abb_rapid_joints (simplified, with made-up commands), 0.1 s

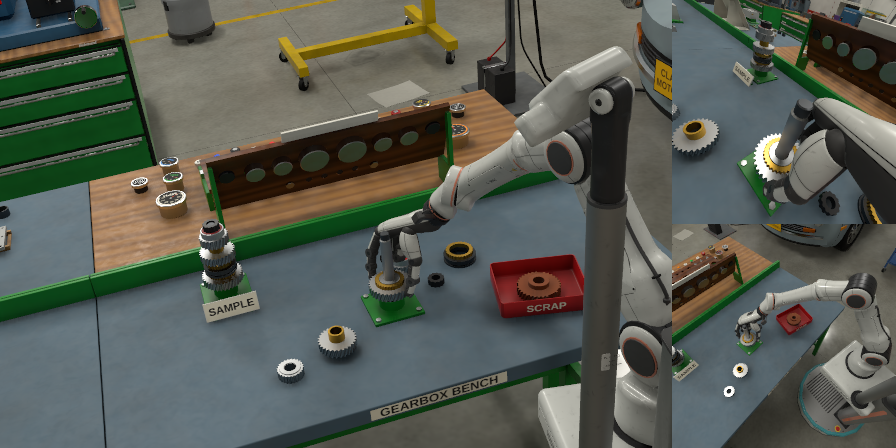R joints -27 29 100 49 34 -62, 585 415 73, -22 26 -94, 76 65 0, 61, tips 21 11 177, 22 121 178, 9 64 89, -15 61 79, -32 60 72. Torso joints 516. Base. Camera -1033 524 1249, 85 0 -53, -8 -99 -12
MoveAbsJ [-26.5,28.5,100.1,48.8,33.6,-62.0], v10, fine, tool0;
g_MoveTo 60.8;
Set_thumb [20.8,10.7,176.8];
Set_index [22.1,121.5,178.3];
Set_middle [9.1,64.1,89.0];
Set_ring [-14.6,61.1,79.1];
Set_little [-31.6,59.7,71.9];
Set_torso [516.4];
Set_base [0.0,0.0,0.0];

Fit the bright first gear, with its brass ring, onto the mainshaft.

MoveAbsJ [-26.5,28.8,100.3,50.0,33.2,-63.0], v50, fine, tool0;
g_MoveTo 45.8;
Set_thumb [24.9,54.7,169.8];
Set_index [25.3,76.8,170.7];
Set_middle [9.2,64.2,88.9];
Set_ring [-14.5,61.1,79.2];
Set_little [-31.0,59.7,71.9];
Set_base [0.1,0.1,0.0];
